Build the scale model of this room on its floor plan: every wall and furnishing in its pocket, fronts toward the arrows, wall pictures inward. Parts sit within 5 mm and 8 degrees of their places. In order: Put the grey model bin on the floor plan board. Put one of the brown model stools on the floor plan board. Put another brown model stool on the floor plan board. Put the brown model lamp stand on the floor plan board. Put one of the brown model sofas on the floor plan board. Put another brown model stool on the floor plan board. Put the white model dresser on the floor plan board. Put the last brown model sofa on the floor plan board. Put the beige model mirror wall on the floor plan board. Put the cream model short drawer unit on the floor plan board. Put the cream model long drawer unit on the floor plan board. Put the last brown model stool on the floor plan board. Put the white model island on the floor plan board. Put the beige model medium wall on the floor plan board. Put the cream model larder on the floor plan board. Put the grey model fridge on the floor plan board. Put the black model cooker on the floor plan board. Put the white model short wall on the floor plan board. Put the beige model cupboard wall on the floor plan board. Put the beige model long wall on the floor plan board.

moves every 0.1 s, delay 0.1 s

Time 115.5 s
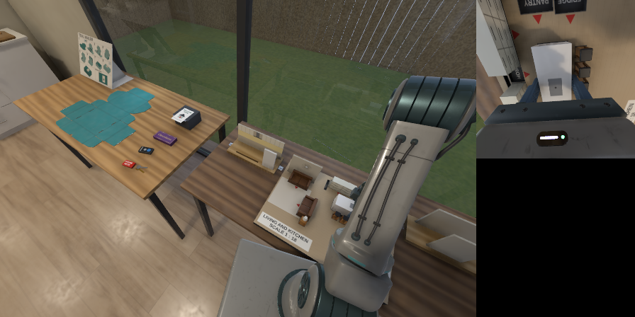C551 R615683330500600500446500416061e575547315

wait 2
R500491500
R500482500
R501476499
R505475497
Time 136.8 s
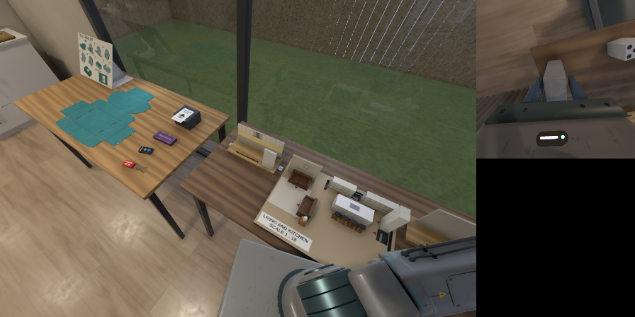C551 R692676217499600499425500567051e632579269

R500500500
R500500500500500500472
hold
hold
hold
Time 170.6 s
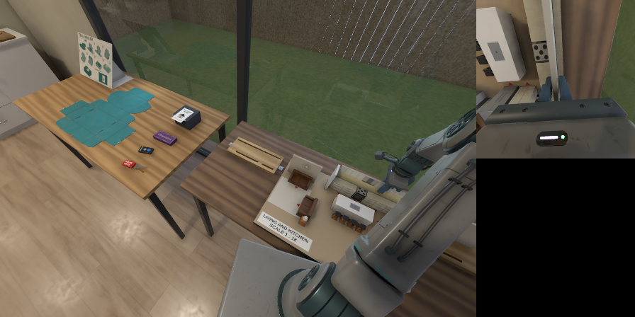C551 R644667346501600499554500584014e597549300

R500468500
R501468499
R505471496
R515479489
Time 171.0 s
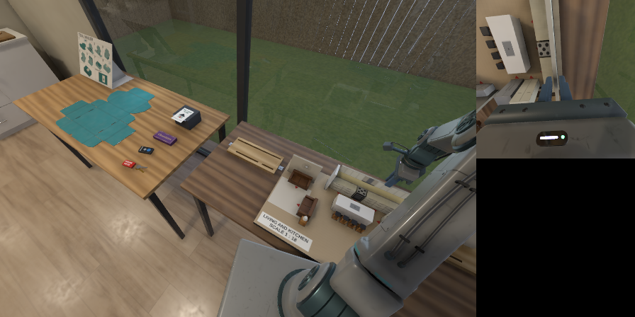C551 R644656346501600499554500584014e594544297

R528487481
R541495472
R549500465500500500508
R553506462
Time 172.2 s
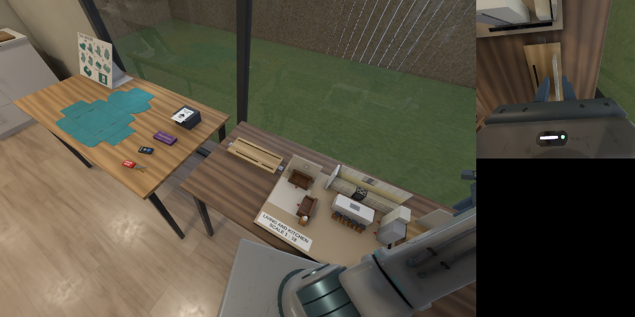C551 R687656316500600499554501584024e616557283

hold
hold
R500508500e501504505
R501518500
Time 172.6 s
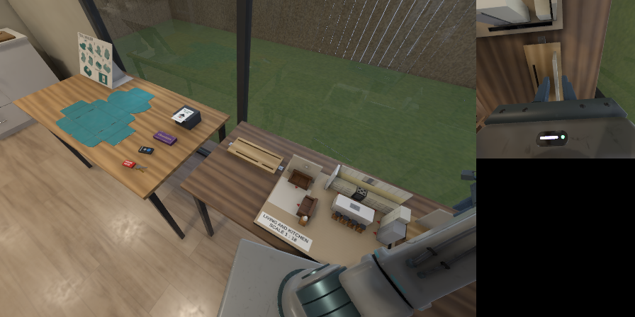C551 R687657316500600499554501584024e616558284

R500526500
R500527499
R500524500
R500519501
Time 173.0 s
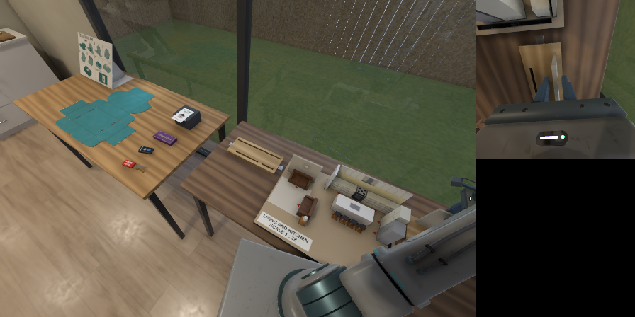C551 R687668316500600499554501584024e619563286

R500512500
R500506500
hold
hold
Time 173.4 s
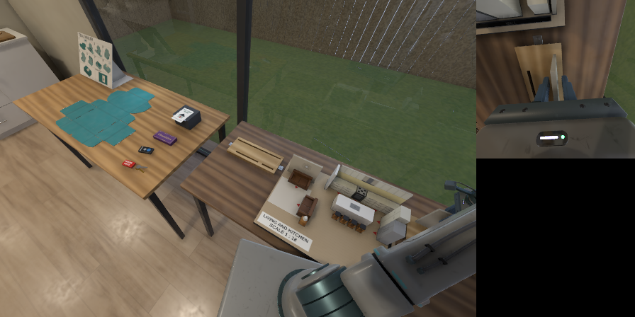C551 R687671316500600499554501584024e620564286

R499500500500501500476
hold
R500500500500500500500
hold
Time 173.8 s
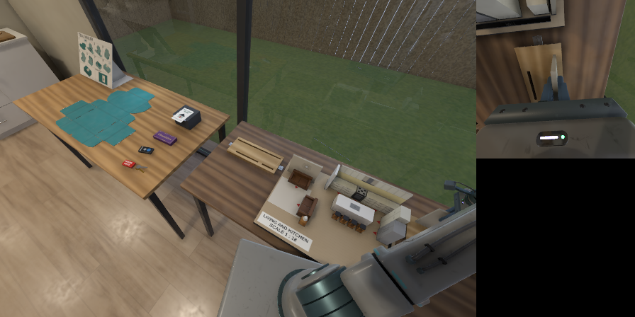C551 R687671316500600499554501584007e620564286

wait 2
R500494499
R500488499
R499483500500501500500
R497481501500503500500
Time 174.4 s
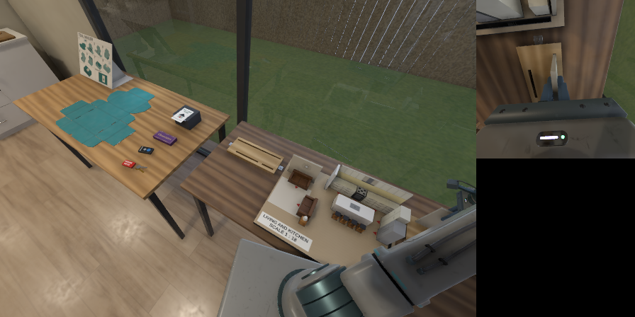C551 R687667316500600499555501584008e619562285

R493478502500510500500
R488477503500519500500
R482476505500527500500
R477476507500533500500
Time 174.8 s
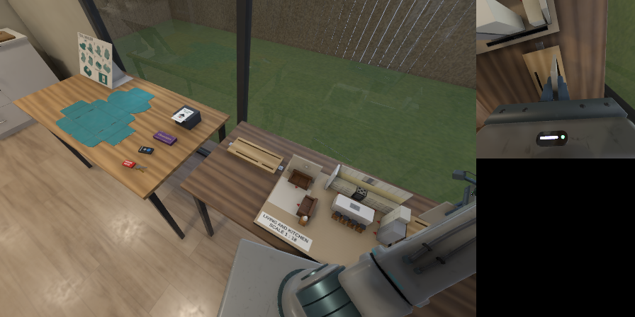C551 R682658317500600500574500567008e612555286

R475476507500536500500
R475476506500537500500
R476477506500537501500
R476478506499536501500
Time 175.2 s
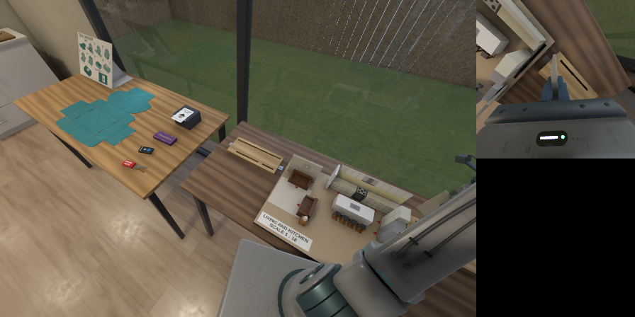C551 R672648320500600500598500520008e602546289

R476479506499536500500
R477480506500536500500
R478482506500535500500
R480484505499532500500
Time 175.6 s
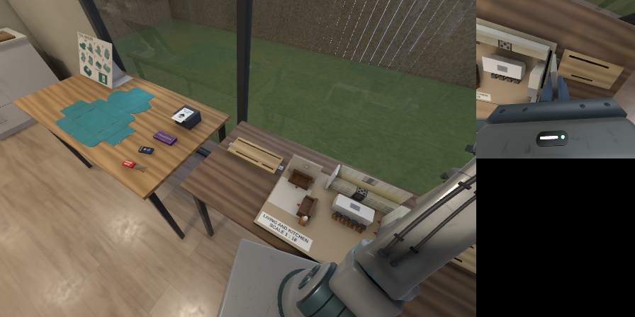C551 R663639322501600500595499468008e591539292

R484487504499523500500
R490490502500514501500
R496495500500507501500
hold
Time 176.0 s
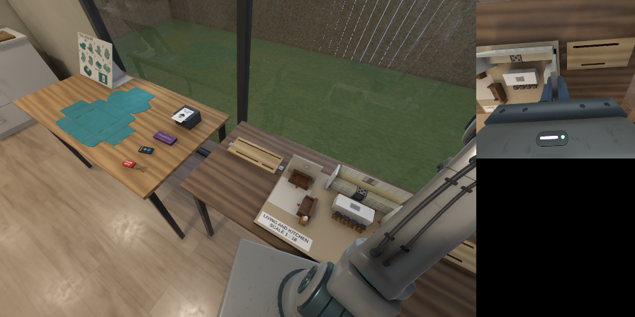C551 R658635323500600500584500446008e586536292

hold
hold
R500505499
R500511499
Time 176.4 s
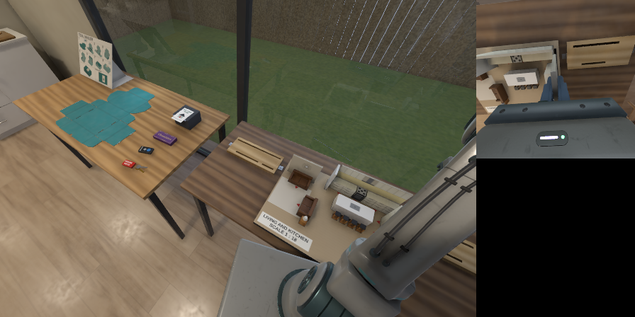C551 R658636323500600499584500446008e586537292

R500520500
R500529500e507509511
R500539500
R500545500
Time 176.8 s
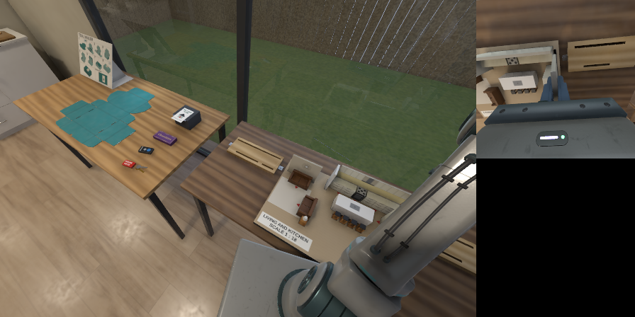C551 R658648323500600499584500446008e590541296

R500543500
R500536500
R499527500
R499521500
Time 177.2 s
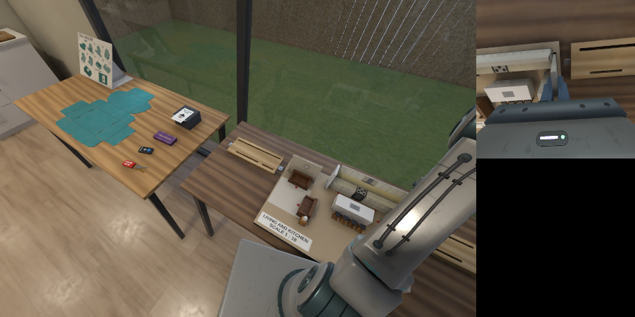C551 R658664323500600499584500446007e595547300

R500515500
R500510500
R500507500
R500505500
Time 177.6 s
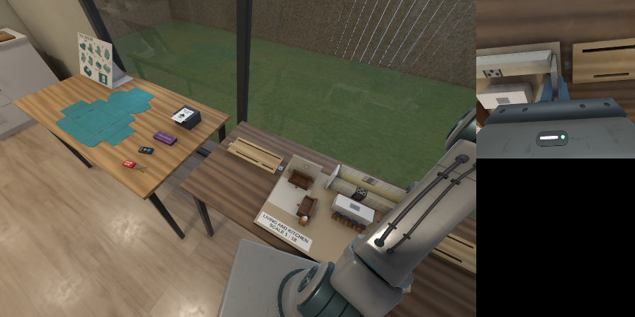C551 R658669323500600499584500446008e597550301

R500503500
hold
hold
hold
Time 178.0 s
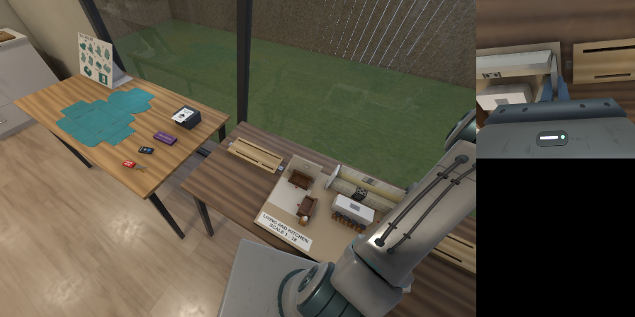C551 R658670323500600499584500446008e598550302

hold
R500501500500500500510
R500501500500500500506
hold
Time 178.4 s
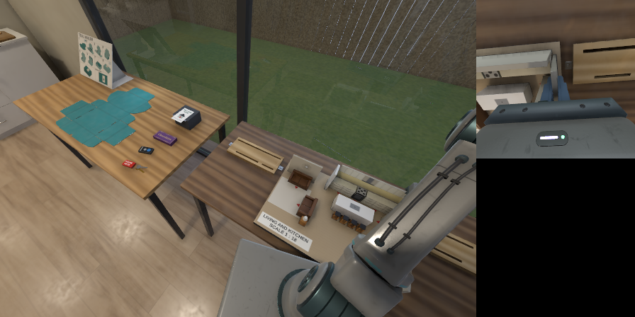C551 R658670323500600499584500446008e598550302

hold
hold
hold
hold
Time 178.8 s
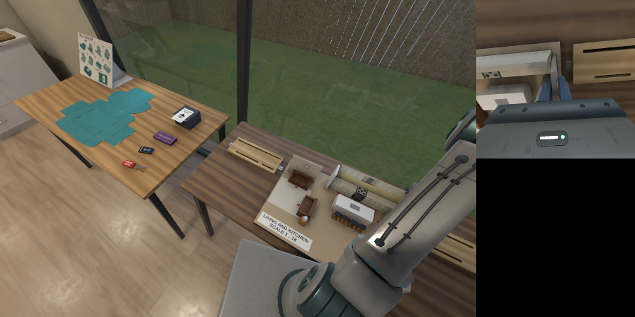C551 R658670323500600499584500446014e598551302

hold
hold
hold
hold
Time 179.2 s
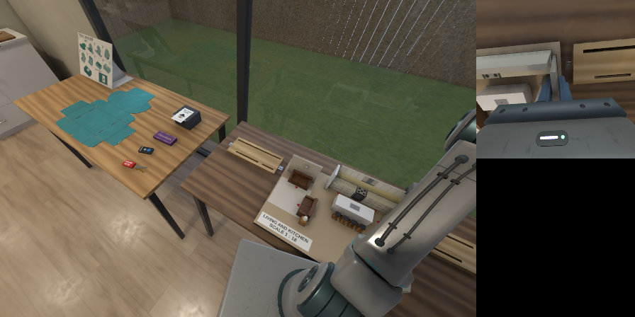C551 R658670323500600499584500446014e598551302

hold
R500490500
R500478500
R500465499
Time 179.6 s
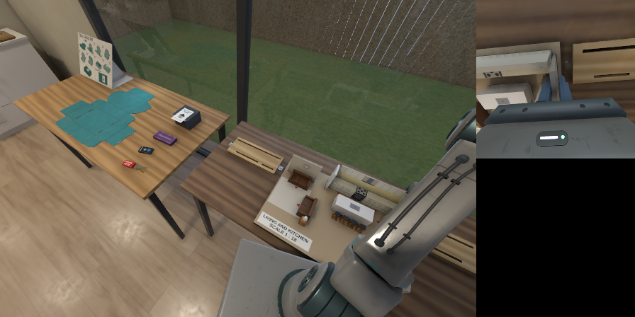C551 R658666323500600500584500446014e596548300

R499458499
R495457497
R489462492500500500506
R478470484
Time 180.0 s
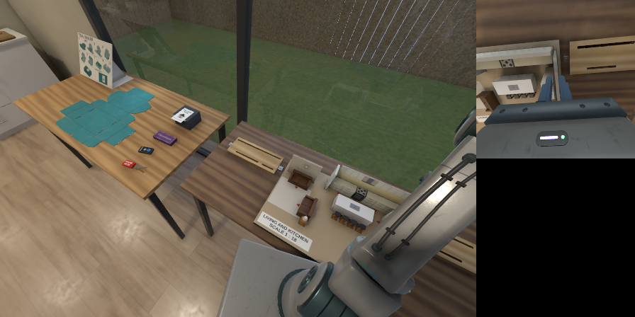C551 R656651322500600500584499446014e591542297

R469478477500500500540
R464485474500500500540
R465490475500500501540
R474494481499500501540
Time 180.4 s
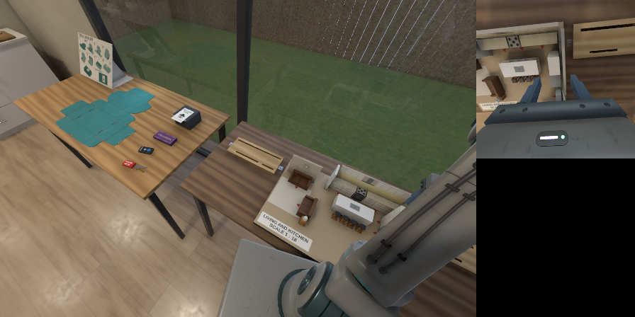C551 R642642312500600500584500446077e577529285

R484497488499500500533
R493499496500500500500
hold
hold
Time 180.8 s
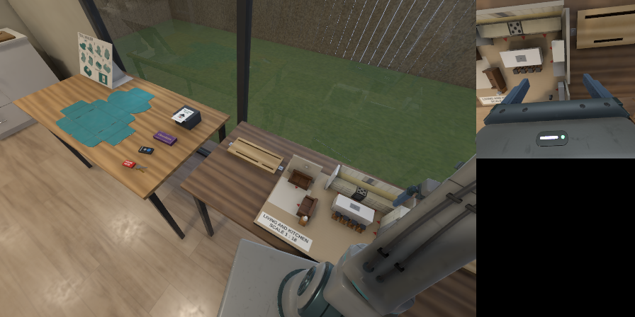C551 R637641309501600500584500446110e574527282

R500500500
hold
hold
hold
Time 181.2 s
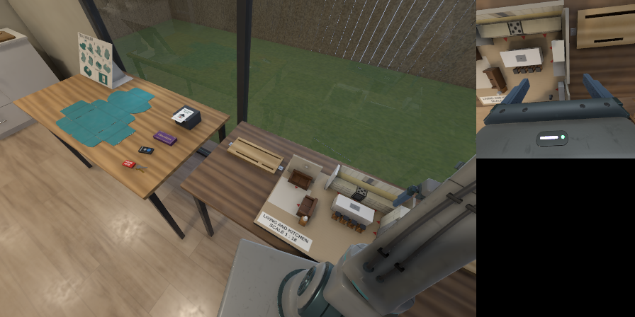C551 R637641309500600500584500446110e574527282

hold
hold
hold
hold
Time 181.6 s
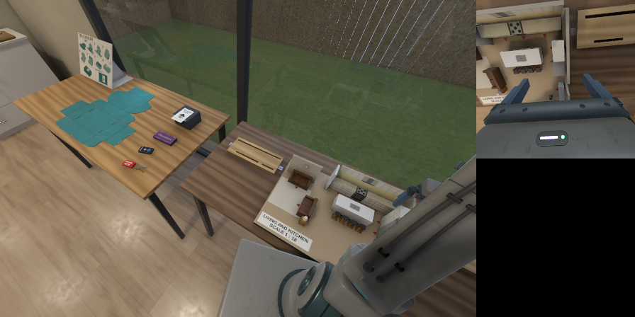C551 R637641309500600500584500446110e574527282

hold
hold
hold
hold
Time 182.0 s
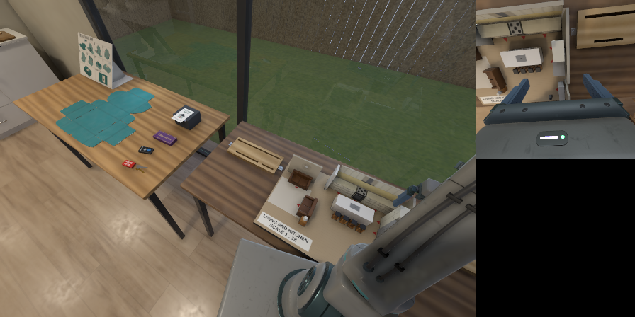C551 R637641309500600500584500446110e574527282

hold
hold
hold
hold
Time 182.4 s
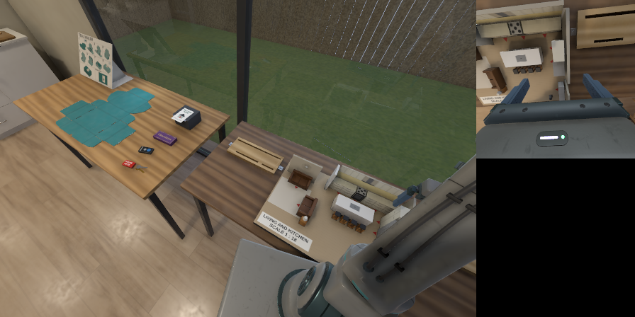C551 R637641309500600500584500446110e574527282

done
